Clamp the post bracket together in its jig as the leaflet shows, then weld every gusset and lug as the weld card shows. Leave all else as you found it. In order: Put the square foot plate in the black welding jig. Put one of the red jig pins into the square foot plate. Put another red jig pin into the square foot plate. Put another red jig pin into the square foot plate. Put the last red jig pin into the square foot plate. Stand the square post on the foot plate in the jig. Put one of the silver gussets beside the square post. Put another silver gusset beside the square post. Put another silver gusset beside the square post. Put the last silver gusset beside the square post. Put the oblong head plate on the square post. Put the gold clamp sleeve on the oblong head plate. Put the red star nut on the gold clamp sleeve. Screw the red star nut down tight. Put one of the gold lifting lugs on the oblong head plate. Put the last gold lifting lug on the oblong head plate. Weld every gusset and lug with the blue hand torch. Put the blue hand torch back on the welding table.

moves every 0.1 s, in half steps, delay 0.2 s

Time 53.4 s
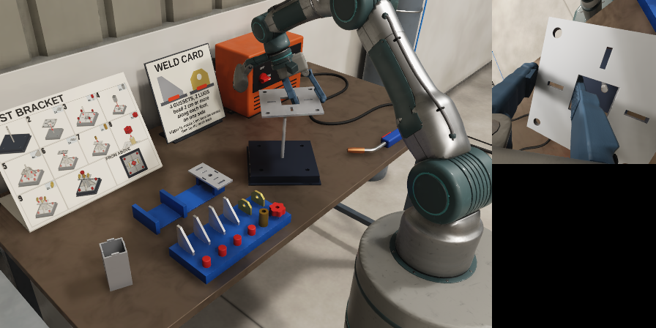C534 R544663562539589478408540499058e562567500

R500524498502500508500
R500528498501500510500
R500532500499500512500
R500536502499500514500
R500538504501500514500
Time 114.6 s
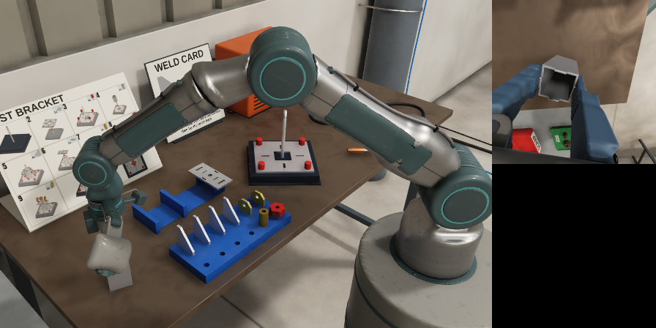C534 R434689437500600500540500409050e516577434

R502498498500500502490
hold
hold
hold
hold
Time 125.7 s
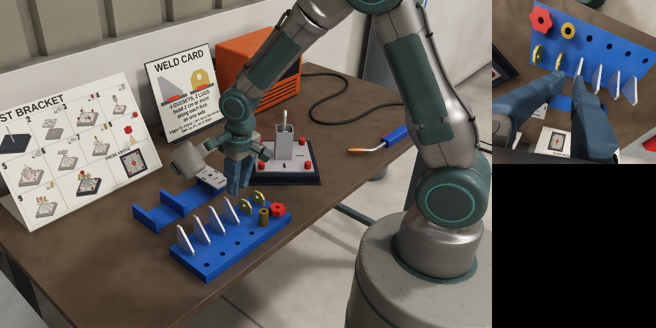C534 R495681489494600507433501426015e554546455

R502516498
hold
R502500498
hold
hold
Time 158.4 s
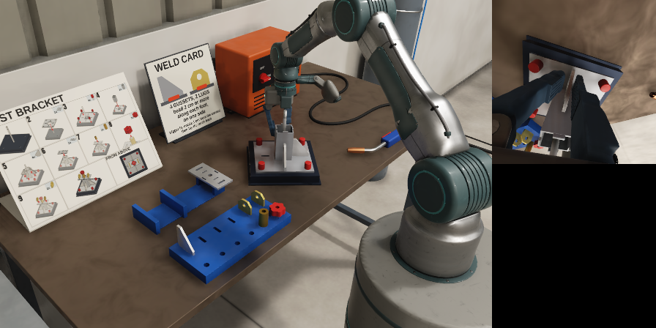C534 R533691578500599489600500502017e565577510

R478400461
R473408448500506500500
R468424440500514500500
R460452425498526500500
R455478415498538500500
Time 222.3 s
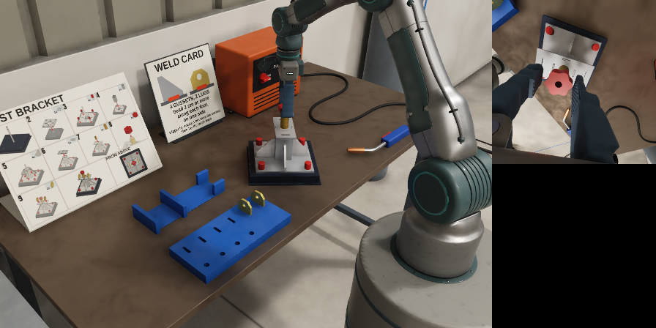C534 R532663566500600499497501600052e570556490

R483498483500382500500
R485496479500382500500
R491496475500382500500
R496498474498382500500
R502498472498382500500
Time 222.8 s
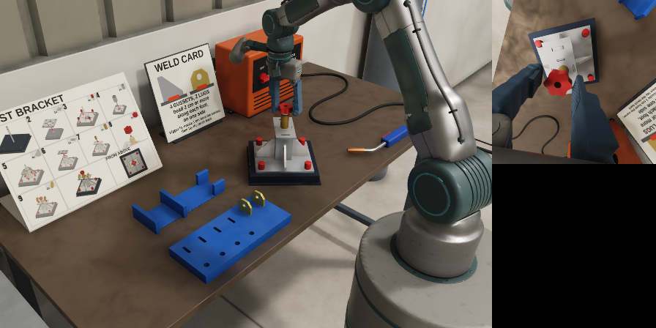C534 R526663562502600500407501536052e567555489

R506498474498382500500
R511496477498382500500
R517498479498384500500
R521498481498384500500
R525498485498382498500
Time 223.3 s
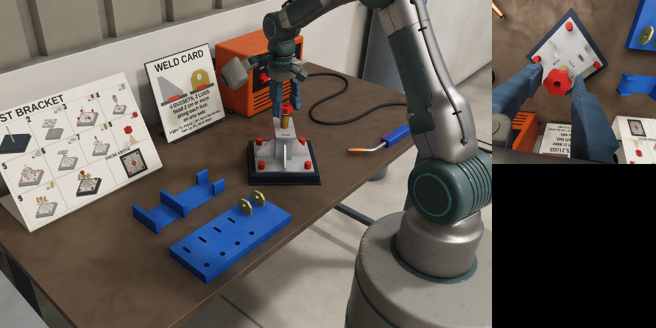C534 R527663556501600501424502435052e568552484

R525498491500382498500
R526498498500382498500
R526496502498382498500
R526496506498382498500
R521498511500382498500
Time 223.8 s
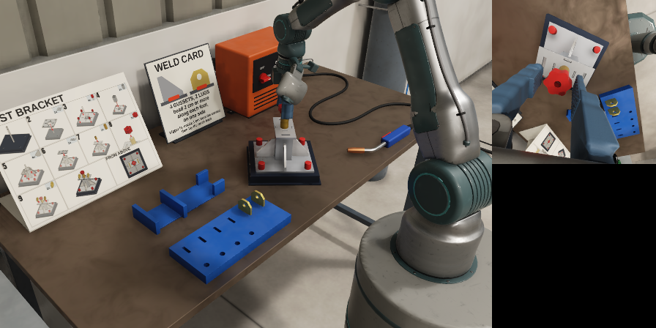C534 R532663554500600502510502401052e572549481

R519498515500382498500
R515498519500382498500
R511498521500386498500
R505498518500408498500
R501496512500436498500
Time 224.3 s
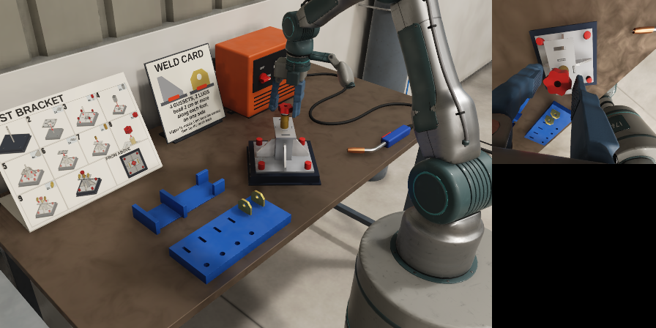C534 R538663558499600501596501472052e574550483

R496496504502468500500
R494498500502490500460
R494498498502500500460
R498498498500500500460
R500498498500500500460
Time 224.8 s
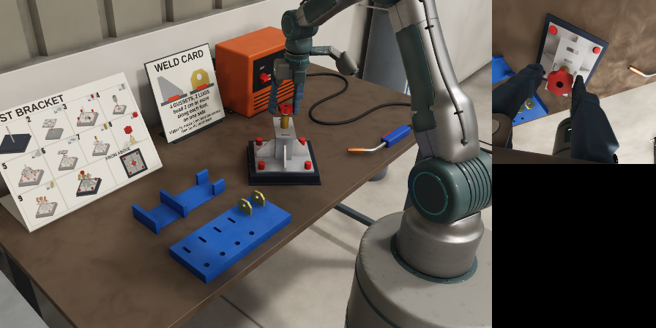C534 R537663561500600501599500512052e574551485

R502498498500500500490
R502498498500500500490
R502498498500500500490
hold
R500498496500506500500
R500498492500532500500
R499498486500562500500
R497498482500590502500
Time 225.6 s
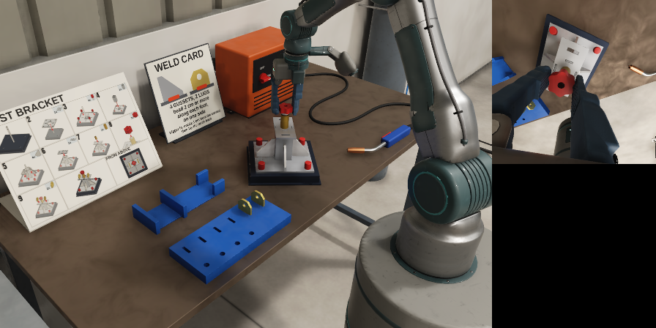C534 R536663560500600501600500508039e573551485

R493498480500608502500
R489498481500616502500
R487498483500618502500
R485498487500618504500
R483498491500618504500
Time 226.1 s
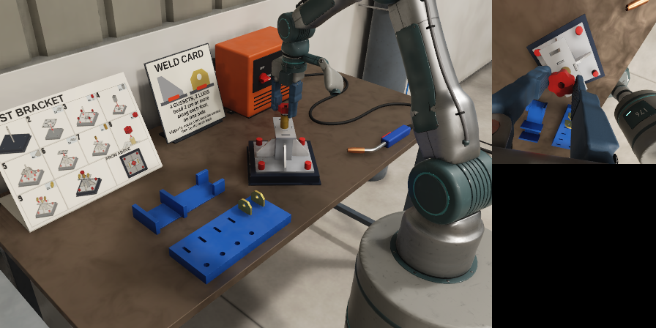C534 R535663557501600502568501427039e573550483

R480498495502618504500
R480498499502618504500
R482498503502618504500
R484498507504618504500
R485498509504618502500
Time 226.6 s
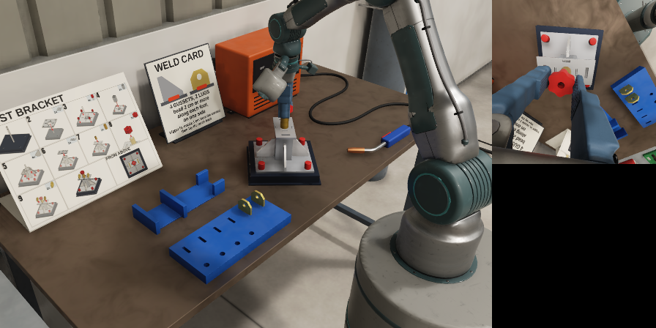C534 R530663556503600500468501405039e570551483

R489498513504618502500
R493498516504618502500
R497498516504618502500
R501498516504618500500
R505498516502618500500
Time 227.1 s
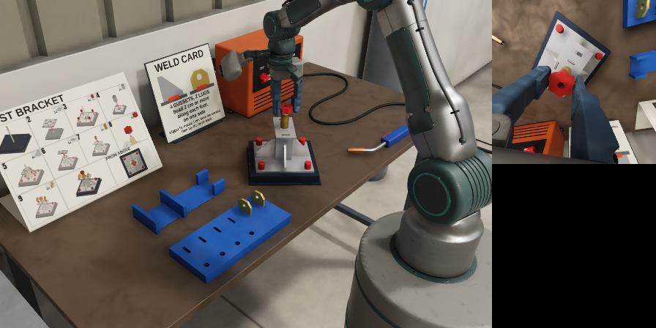C534 R527663559502600499404502472039e568553486

R509498515502618500500
R513498513504618500500
R515498509504618500500
R518498505502618500500
R520498501502618500500
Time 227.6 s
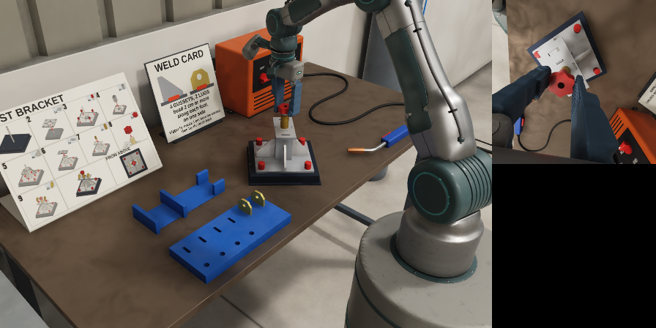C534 R528663564501600499430501571039e568555489

R520498499502614500500
R516496495502592500500
R512496495502566498500
R506496494502534498500
hold
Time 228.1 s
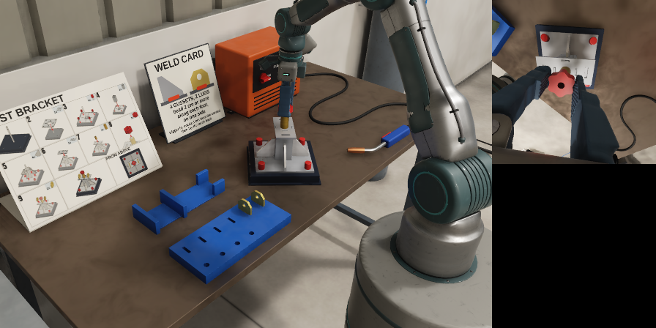C534 R533663565499600499527501596039e571555489

hold
R500496498502500498513
R502496500
R502496502
R502498504502494500500
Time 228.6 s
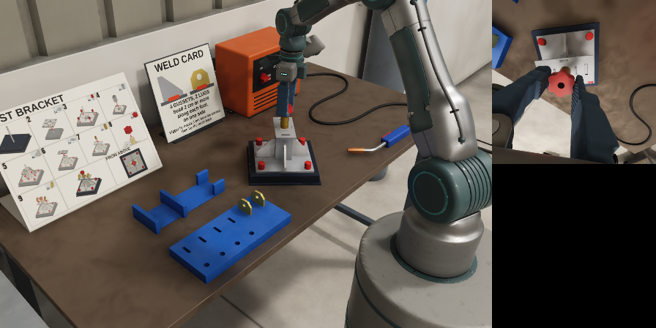C534 R533663565500600499537501593039e571554489

R496498506502468500500
R490498503500436500500
R482498499500408498500
R478498497500392500500
R477498491500384500500
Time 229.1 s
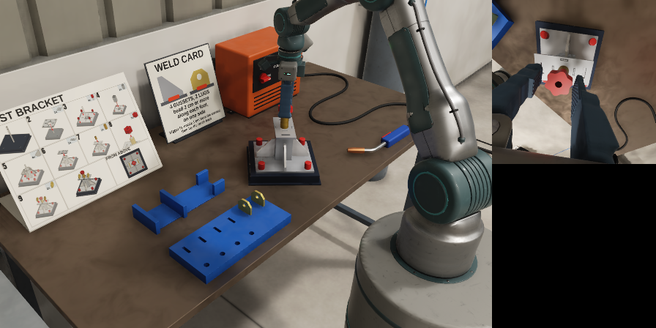C534 R533663566500600500515500599052e571555490

R479498487500382500500
R481498481500382500500
R485496479500382500500
R491496475498382500500
R496498474498382500500
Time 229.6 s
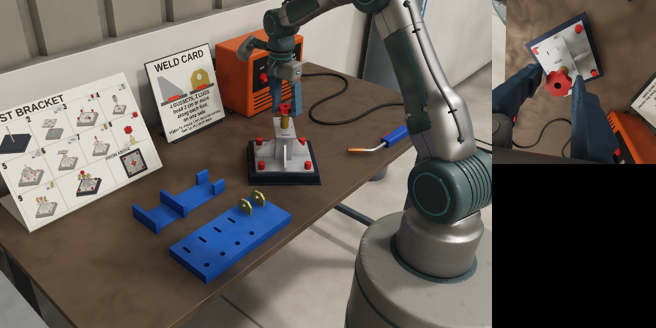C534 R526663563501600500417501555052e568556489

R502498474498382500500
R508498474498382500500
R513496477498382500500
R517498479498382500500
R519498483498382500500
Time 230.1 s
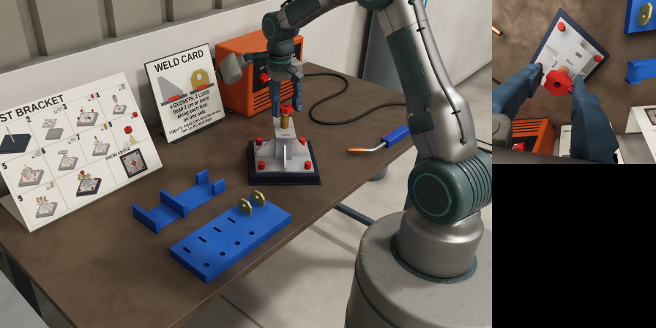C534 R526663557502600501412502453052e568553485

R523498485498382498500
R525498491500382498500
R526496496500382498500
R526496502498382498500
R526498506498382498500
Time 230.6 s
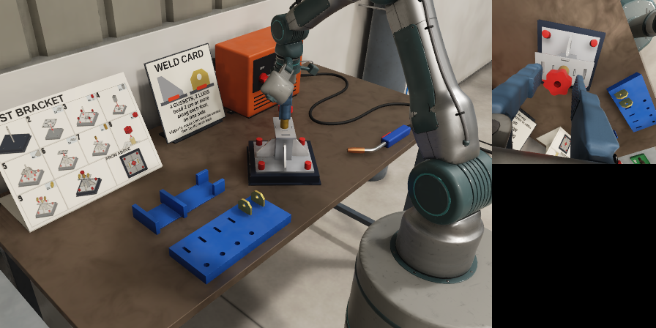C534 R531663554501600502489502401052e571550482

R523498513500382498500
R519498515500382498500
R513498519500382498500
R509498521500388498500
R505498518500410498500
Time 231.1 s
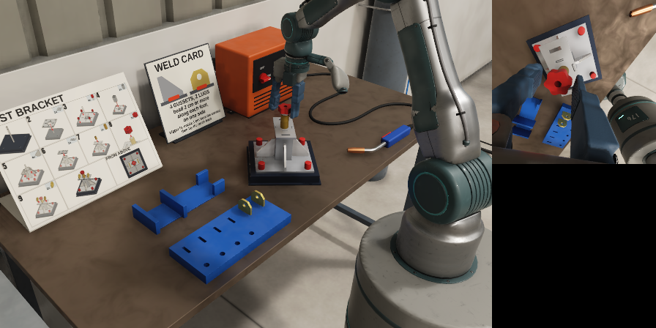C534 R537663557500600501588501452052e574549483

R501496512500436498500
R498496504502466500500
R494498498502488500460
R496498496500500500460
R496498498500502500460
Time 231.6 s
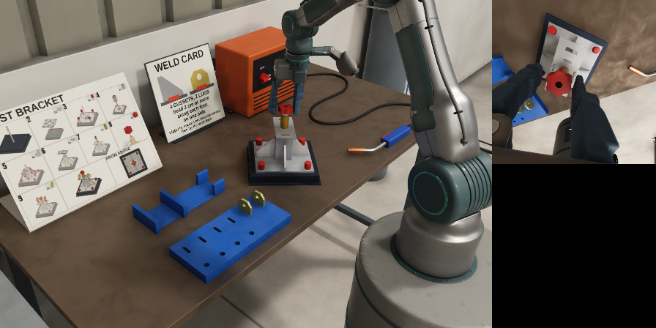C534 R537663561500600501599500512052e574551486

R500498498500502500460
hold
hold
R500498498500504500500
R500498494502530500500
R501498490502560500500
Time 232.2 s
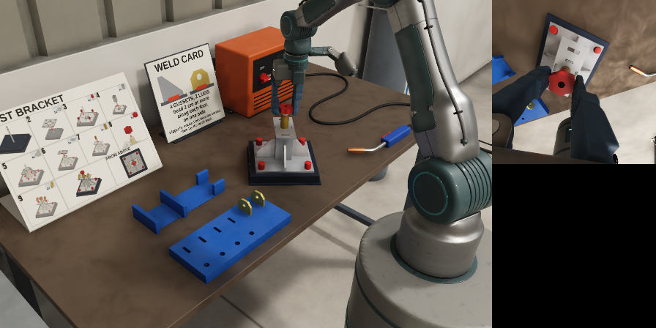C534 R536663560500600501599500511039e573551486

R497498484500588500500
R495498482500604502500
R491498483500614502500
R489498485500614502500
R487498487500614504500
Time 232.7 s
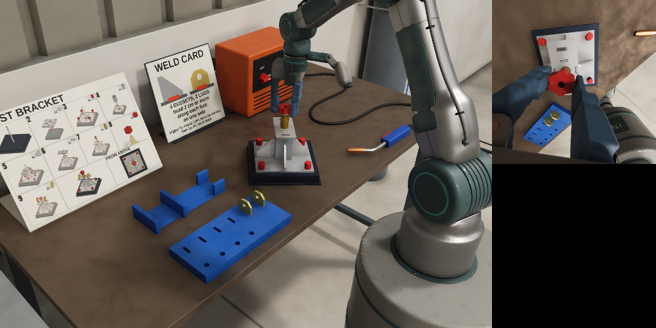C534 R536663558501600502589500454039e573550483

R485498489500614504500
R482498493500616504500
R482498497502614504500
R484498501502614504500
R484498503502614504500
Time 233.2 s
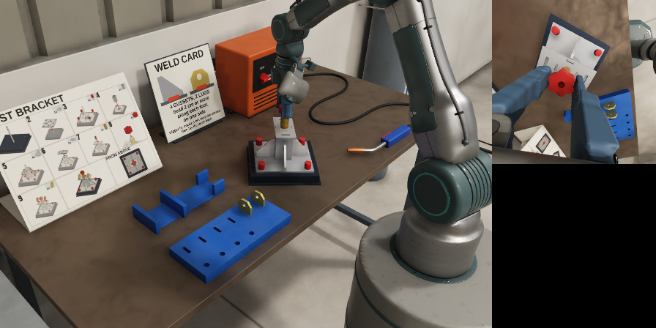C534 R532663555502600502516501401039e571550483

R486498507502616504500
R487498509502616502500
R491498513502614502500
R495498514504614502500
R499498516504614502500
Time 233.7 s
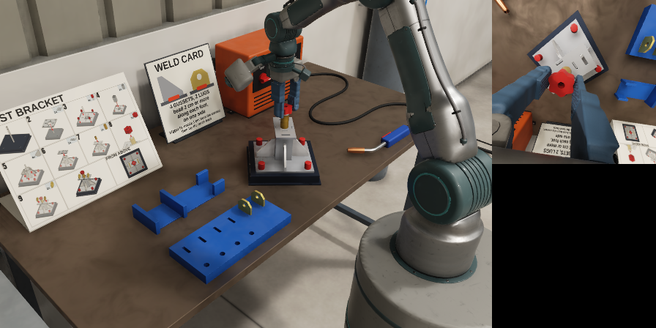C534 R528663557502600500423502436039e568553485

R501498514502614502500
R505498514502616502500
R509498513502612502500
R510498509502590500500
R508498504502566500500
